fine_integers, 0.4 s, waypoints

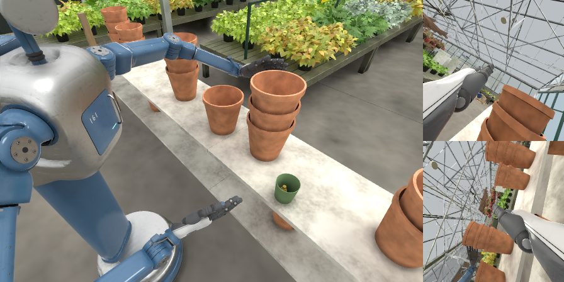R 537 -88 1153, 5 93 35, 99 -2 -10, 40, tips 79 147 105, 38 200 143, 6 218 145, -25 206 138, -55 171 125. L 785 574 1284, 20 -98 -8, -87 -14 -47, 42, tips 79 -147 106, 38 -204 137, 6 -218 145, -25 -205 138, -56 -175 121. Camera 640 -580 1863, -9 73 -68, 99 10 -3
53670,-8801,115296,-10081,-8542,-13125,4022,7875,14735,10525,3755,19960,14294,621,21813,14504,-2483,20559,13803,-5544,17110,12550,78474,57369,128374,11720,-15711,16325,4202,7871,-14747,10592,3803,-20395,13726,625,-21763,14468,-2476,-20550,13846,-5650,-17463,12070

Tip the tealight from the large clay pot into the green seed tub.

53682,-8820,115282,-10058,-8537,-13110,3984,7842,14751,10537,3805,20335,13745,624,21814,14504,-2493,20572,13794,-5616,17424,12063,68302,60786,117099,10499,-11516,14182,4215,7898,-14780,10648,3803,-20394,13728,624,-21769,14461,-2515,-20615,13782,-5624,-17437,12146
